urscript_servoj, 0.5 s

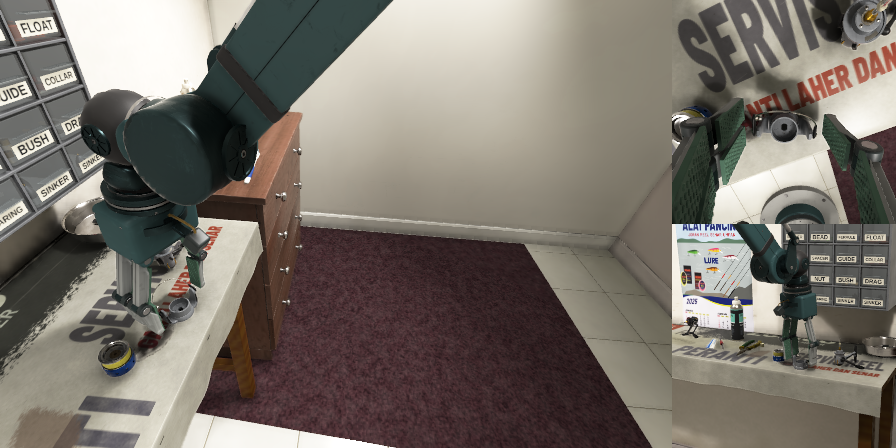R joints -3 51 136 -1 85 8, 991 46 43, 8 -1 -100, -9 -100 0, 92. Torso joints 170. Camera 608 302 495, 28 -76 -59, -92 -38 6
servoj([-0.0517, 0.8896, 2.3812, -0.0113, 1.4897, 0.1395])
rq_move(112)
set_torso([0.170])

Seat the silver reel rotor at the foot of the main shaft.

rq_move(157)
